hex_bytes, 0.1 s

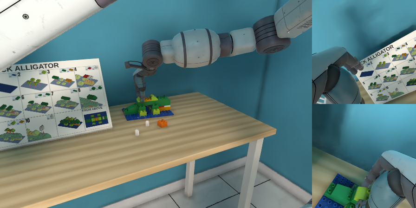R -67 375 1038, 0 100 4, -29 -4 96, 16, tips 21 33 152, 23 83 154, 9 56 78. L -412 66 672, 0 100 0, 53 0 -85, 119, tips 21 14 152, 30 -130 154, 6 -130 154. Base. Camera 1199, 0 37 93, 100 -1 0

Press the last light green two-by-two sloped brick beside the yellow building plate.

8018037E6800800800D917FE7E48007F28197FB800800800800800800800800800000800800800800800800800800800800800800
